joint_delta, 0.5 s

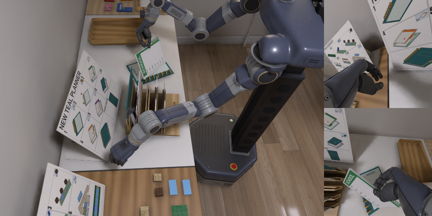R joints 8 46 -18 82 22 -108 42, 543 -116 183, -34 40 -85, 85 -25 -45, 0, tips 15 40 124, 23 54 125, 7 53 125, -10 43 55, -22 42 51. L joints 9 35 29 77 -15 -67 -2, 567 468 96, 5 3 -100, -80 -60 -6, 8, tips 15 -36 125, 23 -58 126, 6 -58 125, -10 -40 66, -22 -39 59. Torso joints 582. Base. Camera 393 878 1075, 3 -57 -82, -99 -11 4

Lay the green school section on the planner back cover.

R507567551288503496570500t502520492i499491497m499492496r500499500l500500501 L500500500501500500500499t499501500i500499500r500500500l500500500 B500500500
